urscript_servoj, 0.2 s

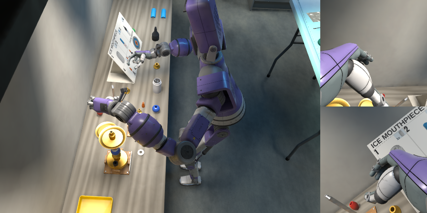R joints -5 43 3 122 36 -23 84, 453 -234 219, 53 77 -35, 82 -57 0, 39, tips 15 20 124, 24 74 125, 6 74 125, -10 40 66. L joints 79 66 -37 101 97 -63 51, 517 230 475, 7 -76 -64, -100 -9 0, 96, tips 15 12 123, 21 -106 124, 4 -106 125, -13 -107 122. Torso joints 511. Base. Camera 250 1030 1522, 1 -59 -81, -100 -4 2
servoj([-0.0847, 0.7485, 0.0552, 2.1306, 0.6227, -0.4088, 1.4641]) # right
rq_move(150) # right
set_thumb([0.015, 0.020, 0.124]) # right
set_index([0.024, 0.074, 0.125]) # right
set_middle([0.006, 0.074, 0.125]) # right
set_ring([-0.010, 0.040, 0.066]) # right
servoj([1.3787, 1.1603, -0.6520, 1.7564, 1.6875, -1.0914, 0.8965]) # left
rq_move(0) # left
set_thumb([0.015, 0.012, 0.123]) # left
set_index([0.021, -0.106, 0.124]) # left
set_middle([0.004, -0.106, 0.125]) # left
set_ring([-0.013, -0.107, 0.122]) # left
set_torso([0.511])
set_base([0.000, 0.000, 0.0000])

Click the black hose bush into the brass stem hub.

servoj([-0.0831, 0.7452, 0.0543, 2.1326, 0.6192, -0.4122, 1.4640]) # right
rq_move(149) # right
set_thumb([0.014, 0.020, 0.124]) # right
set_index([0.024, 0.075, 0.125]) # right
set_middle([0.006, 0.075, 0.125]) # right
servoj([1.3770, 1.1620, -0.6510, 1.7541, 1.6905, -1.0909, 0.8926]) # left
set_base([0.000, -0.024, 0.0011])
